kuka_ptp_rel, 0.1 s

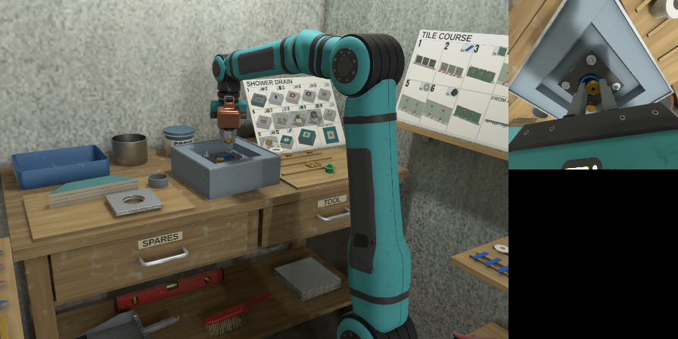R joints -1 7 95 0 78 -151, 732 11 125, 0 -1 -100, -47 -88 0, 24. Camera -466 682 517, 79 -51 -34, -53 -85 3

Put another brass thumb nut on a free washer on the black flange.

PTP_REL {A1 -0.88, A2 0.46, A3 -0.41, A4 -0.05, A5 -0.10, A6 -2.09}
GRIP(12.7)
